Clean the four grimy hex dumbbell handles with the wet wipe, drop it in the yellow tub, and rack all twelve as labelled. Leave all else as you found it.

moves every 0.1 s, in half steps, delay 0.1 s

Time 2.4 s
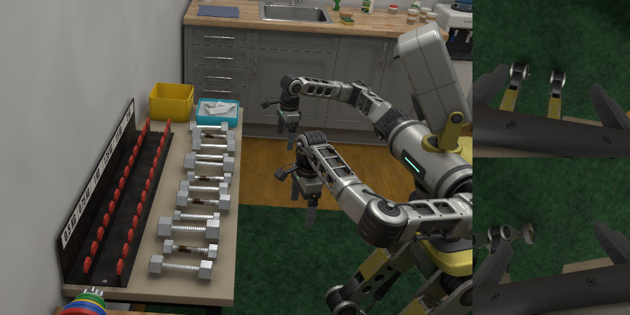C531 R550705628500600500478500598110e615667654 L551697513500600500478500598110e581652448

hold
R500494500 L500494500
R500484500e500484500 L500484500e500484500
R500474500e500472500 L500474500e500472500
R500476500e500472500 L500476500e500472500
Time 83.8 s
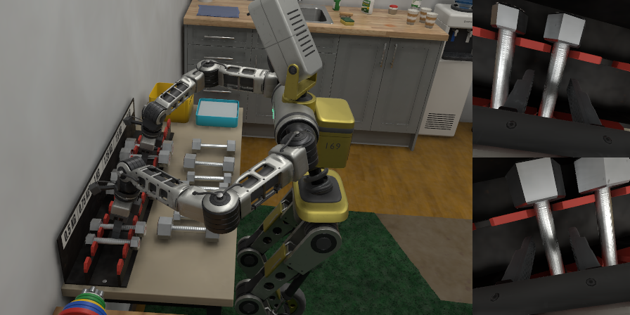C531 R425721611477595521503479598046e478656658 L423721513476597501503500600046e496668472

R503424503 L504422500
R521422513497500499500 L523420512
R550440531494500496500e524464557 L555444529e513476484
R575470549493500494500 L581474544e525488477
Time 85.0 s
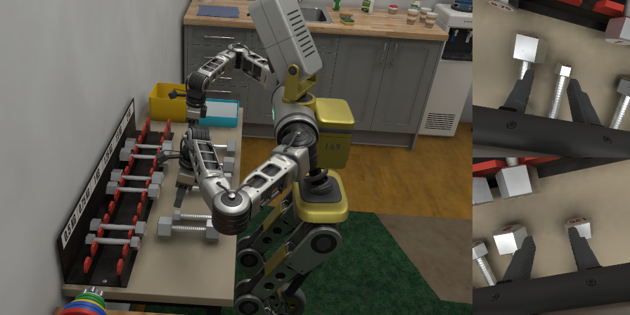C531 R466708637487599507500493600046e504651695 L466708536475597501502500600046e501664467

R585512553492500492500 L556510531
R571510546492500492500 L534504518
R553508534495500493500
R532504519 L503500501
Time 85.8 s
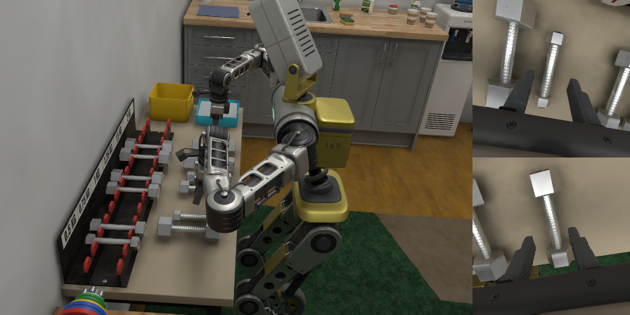C531 R486710649493600500499500600046e530653709 L477710542476597501501500600046e498665470

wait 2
R498500501
R496500502 L497502499
hold
L498502501
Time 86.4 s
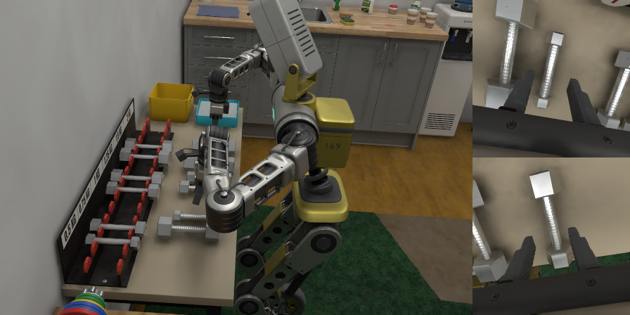C531 R485710649493600500499500600046e530653708 L476710542476597500501500600046e498666470

hold
hold
R501528502 L500528500
R501558502 L502558499
R500576500 L500580500
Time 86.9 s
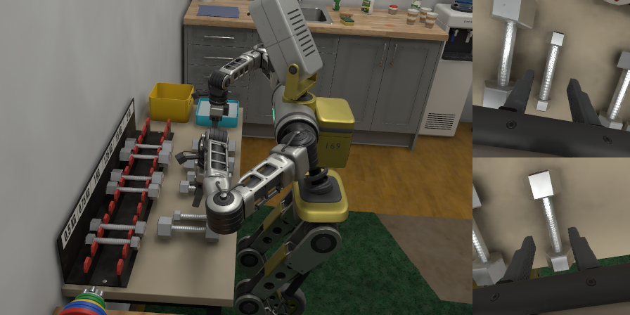C531 R485714649493600500499500600046e530654708 L476714542476597500501500600046e498667470

R500578500 L500582500
R500562500 L500566500500502500500
R500542500 L502542499
R500520500 L500520500
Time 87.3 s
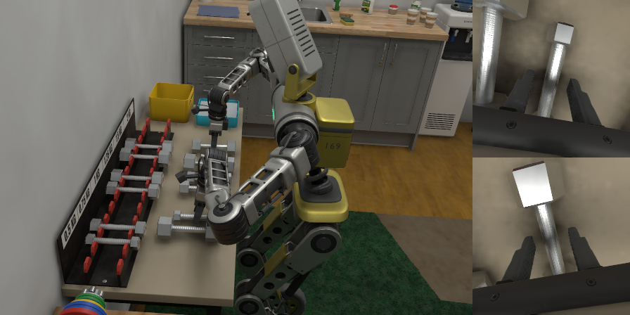C531 R485729649493600500499500600046e528658708 L476729542476597500502500600046e500674470

R500506500 L500506500
R500500500500502500500
R500498500500502500460 L500500500500500500460
R500498500500500500460 L500500500500500500460
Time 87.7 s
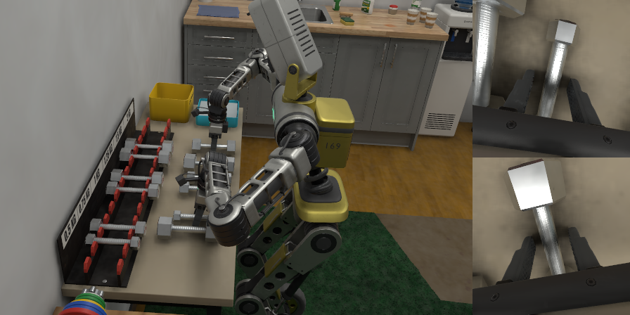C531 R485731649493600500500500600045e528659708 L477731542476597501502500600046e501676470

R500500500500500500468 L500500500500500500460
R500500500 L500500500500500500482
R500496500 L500496500
R500480500 L500482500
R500458500 L500458500e491476499
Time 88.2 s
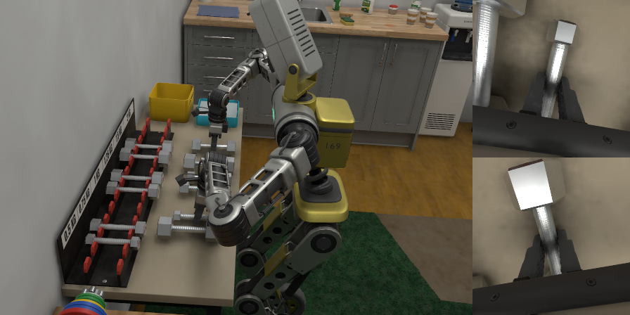C531 R485730649493600500500500600019e528659708 L476731542476597501502500600019e501676470

R497422499 L500426500e487460499
R497392497 L499400498
R485384485 L490392487
R469398467 L476402473
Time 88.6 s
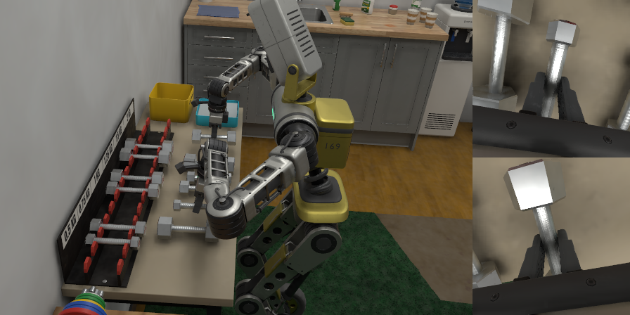C531 R485714649494600500500500600019e528654708 L476715541476597501502500600019e499666469

R443434446e417470468 L452434448
R425468430e397474450 L433468428
R416488420e394480438 L424490417
R416492420499502503500e404486432 L423498415
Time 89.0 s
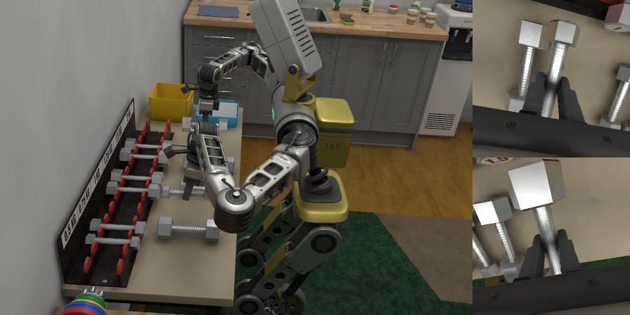C531 R474704639494600500500500600019e514650702 L467703532476597501502500600019e504661464

R416494420e413492426 L424500417
R418494419e422492422 L424500417
R416494420e428494415 L424500417
R417494422501502502500e434498411 L426500416
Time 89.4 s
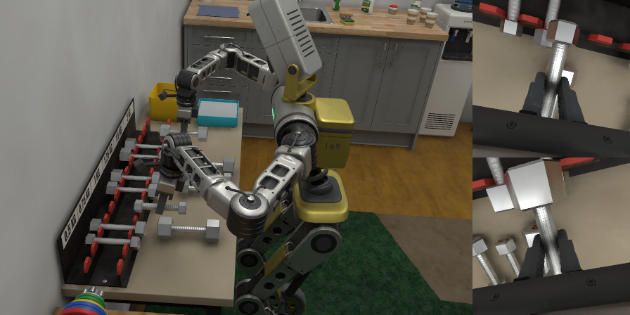C531 R457704622494600500501500600019e494649686 L451704514476597501502500600019e511661460

R416494420e441500406 L424498417
R417494422e451498404 L424500417498502501500
R418494424e458502400 L425500421
R425492430499502503500e468502403 L432498427
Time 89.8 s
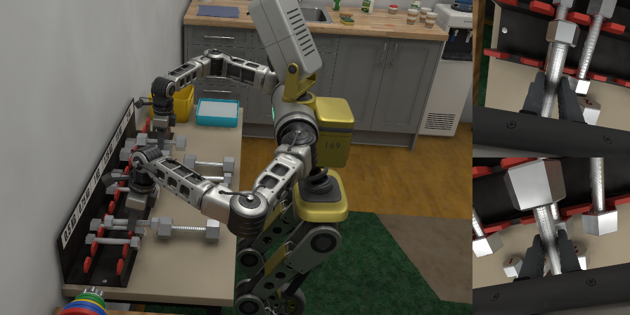C531 R439705606494600501502499600019e481649666 L434704496477597501503500600019e510660461

R442492444e480498422 L446496444501500502500
R460490462e490496446 L465496463
R480488483e494500470 L482494484
Re499500492 L494494496
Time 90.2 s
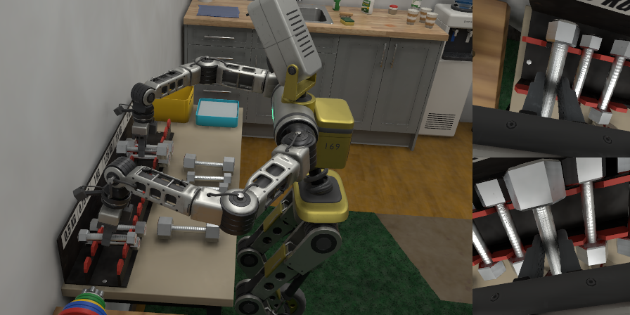C531 R426705593494600500503500600019e476650649 L423705483477597501503499600019e505661464

hold
hold
hold
hold
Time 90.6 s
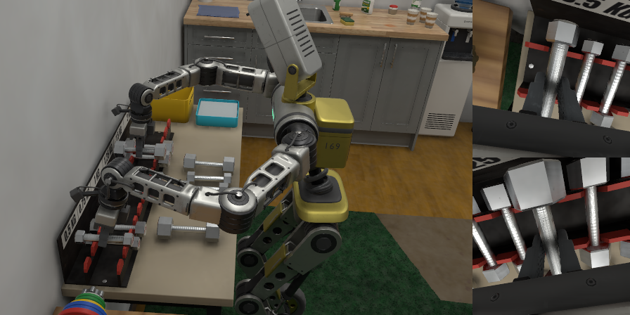C531 R425705593493600500503500600019e476650648 L422705483476597501503500600019e504661464

hold
R503490501 L503494501
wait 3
R500510500 L504514500
R500532500 L504534500
R502550499e500522500 L504552498
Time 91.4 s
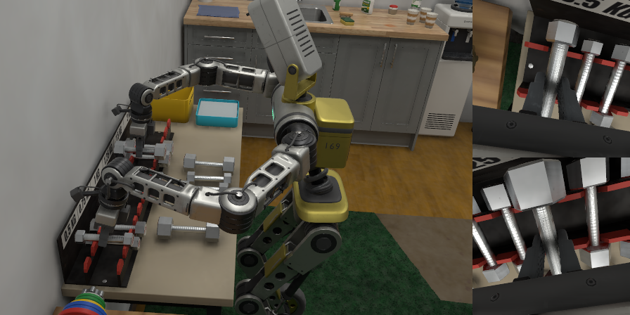C531 R425708593493600500503500600019e476652648 L422707483476597501503500600019e505662464

R502554499e497522497 L502554499e502514499
R502546499e499520498 L503546501
R501532502 L503534501
R503518501 L503522501
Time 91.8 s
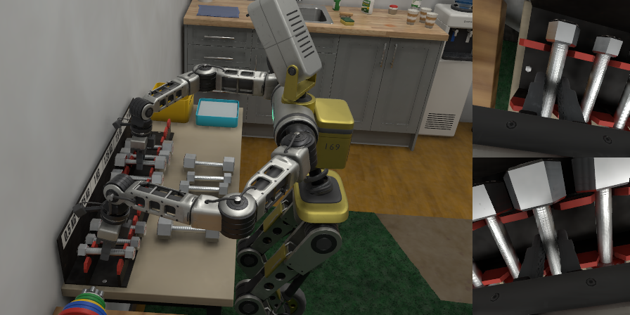C531 R425719593493600500503500600019e476656648 L422717483476597501503500600019e505664464

R502514499500500500527 L502514499500500500527
hold
R503500501
hold
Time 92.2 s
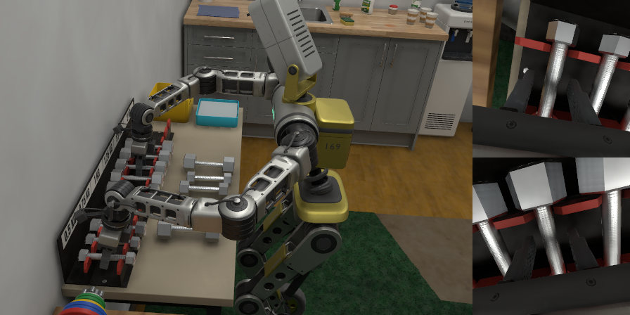C531 R425722593492600500503500600046e476658647 L422721483476597501503500600046e505666464

R501502502 L500500500
R503484501 L502484499
R503464501 L500464500
R502436499 L503438501
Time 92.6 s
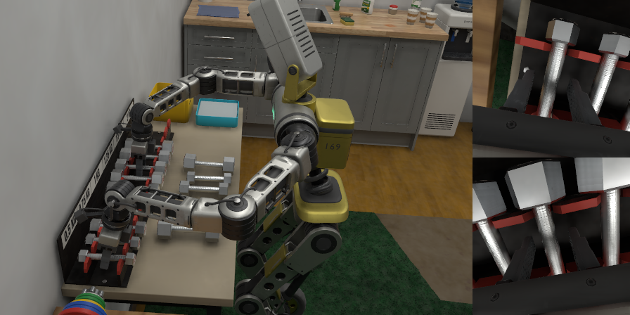C531 R425721593493600500503500600046e476658647 L422720483476597501503500600046e505665464

R508418492496500500482 L511424500
R530428468487500501500e505466517 L538428497499496498500
R554454443477500503500e507478527 L569448495500492496500
R569482427468500502500 L591472490500490496500
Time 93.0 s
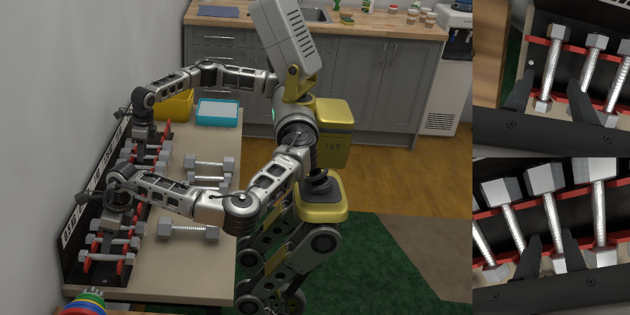C531 R428707590492600496503504600028e476651649 L425706483477597501502500600046e507661462

R575500421467502503500 L602490490500490496500
R579510419467502503500 L606500490501488493500
R578510417465500504500 L606502490501488493500
R579508419464500502500 L606500490501488493500
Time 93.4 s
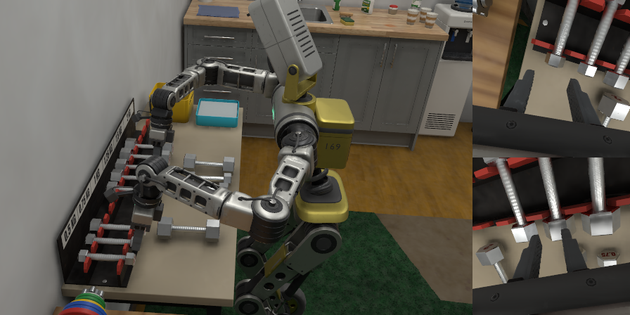C531 R444705574489596474503527596028e477653655 L446702481480598499494500600046e524659455

R579506419464500502500 L605500491501490493500
R577506420467500503500 L600500490501490493500
R577508420467500503500e499532487 L592502492501490493500
R574508423467502503500 L571502494500492496500
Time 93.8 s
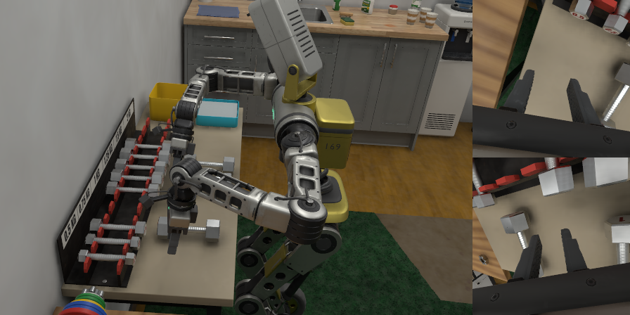C531 R460707556487586450502550586028e477661655 L468702479484599498486500599046e543655451

R570506429468502502500 L549500497500494496500
R553502445475500502500 L525500498
R536502463483500501500
R518500481492500501500
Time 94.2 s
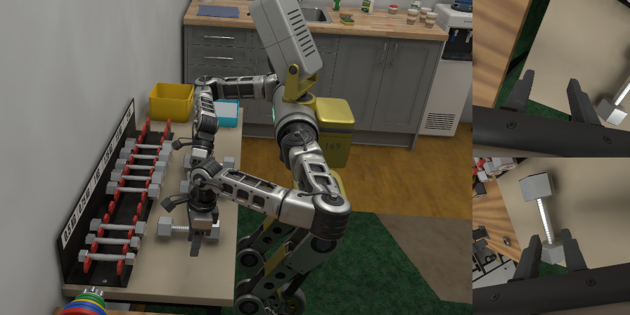C531 R474708542485573433502568573028e478669651 L479702478486599497482500598046e553652451

hold
R500500500
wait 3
R498502501 L498502501
R498504501 L497502499
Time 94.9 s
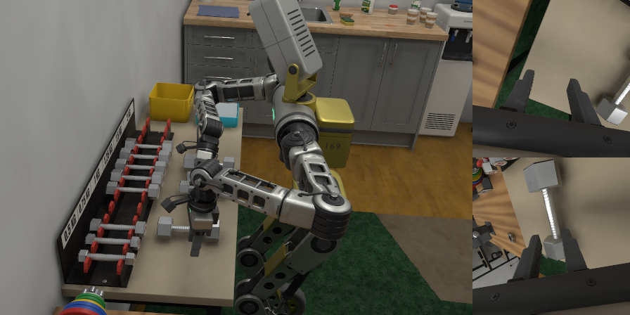C531 R477708539484570430501571571028e478672650 L479702477487599497482500598046e553652451

hold
hold
hold
R496514484
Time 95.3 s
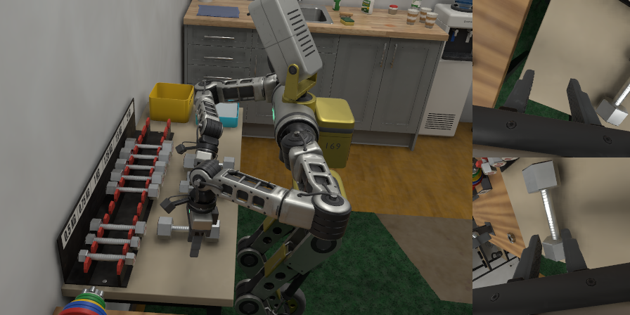C531 R476709540484570430501571571028e478672650 L479702477487599497482500598046e553652451

R492530466
R491546452
R488552446e502524447
R487554445
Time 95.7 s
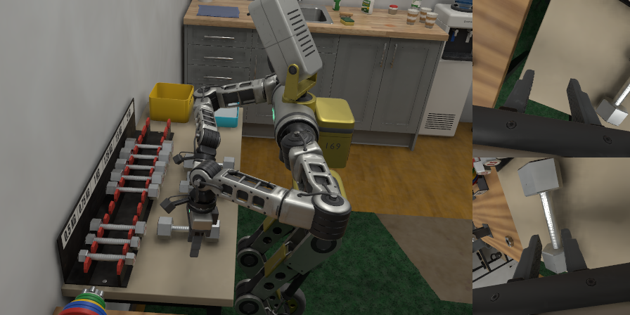C531 R475716532485570430502571571028e478675644 L479702477487599497482500598046e553652451

R487552449500502500500
R490542461
R494530470
R496518480
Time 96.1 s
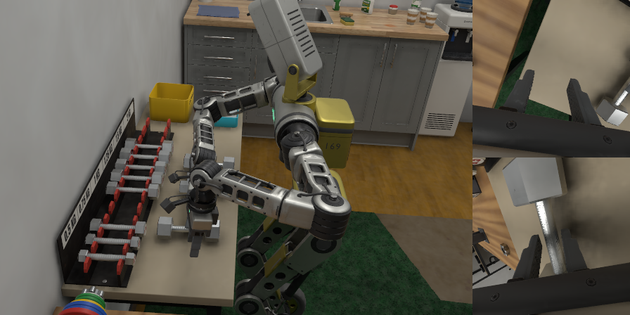C531 R472726522484570431502571571028e479681633 L479702477487599497482500598046e553652451

R497512488
hold
hold
R500500500500500500472
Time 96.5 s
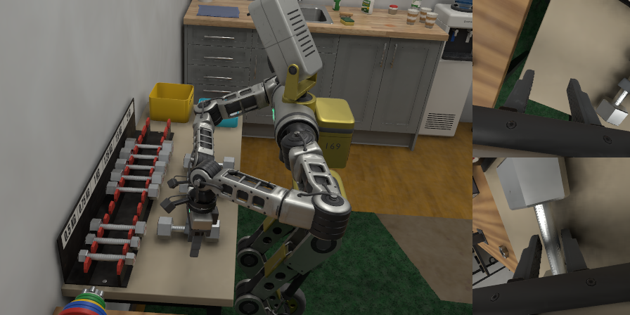C531 R472728520484570430502571571028e480682630 L479702477487599497482500598046e553652451

hold
hold
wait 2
R499488498
R499474498
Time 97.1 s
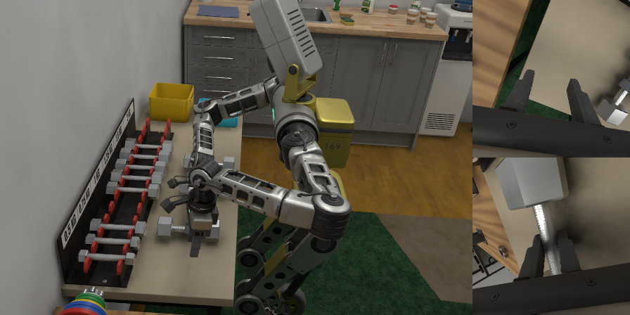C531 R472728520484570431502570571019e480682630 L479702477487599497482500598046e553652451

R499452498e490470502
R501428497e486460504
R503408503e487458505
R502412506e488460507 Le502506499
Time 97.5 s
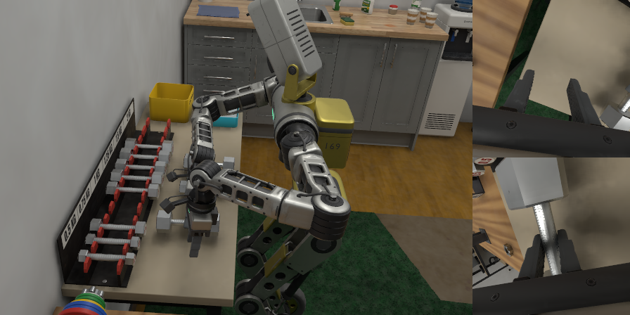C531 R472720520485571431502570572019e479678630 L479703477487599498482500598046e553652451

R497416512e489462515
R492426523e490464524 L502500504
R484432539e491462536 L501500519500502500500
R478444557e494472559 L502502540501502502500
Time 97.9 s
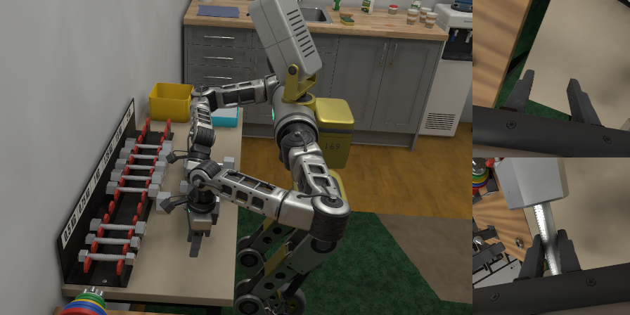C531 R471705523485571431502570572019e476671632 L479703478487599498482500598046e553652451

R471464580e500484578 L502504566499504503500
R464476595e508492590 L503506590499506503500
R461488603e516496600 L502508603499506503500
R461490603e523494601 L502508608500506504500
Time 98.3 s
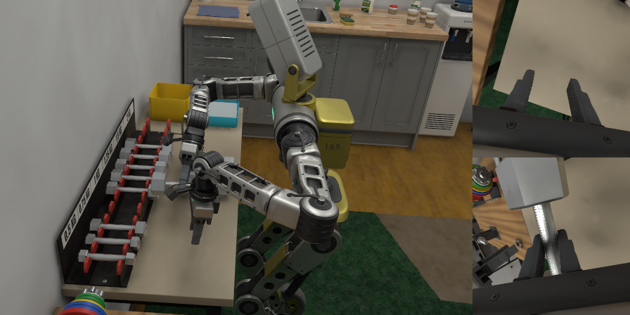C531 R465701540485571431502570572019e476667647 L479704493485599498485500599046e547654451

R462492605e530496596 L501508610500506504500
R460490606e537500593 L503508610502506504500
R461490608e542496589 L501506610502506504500
R461490608e545496581 L503508610501506502500
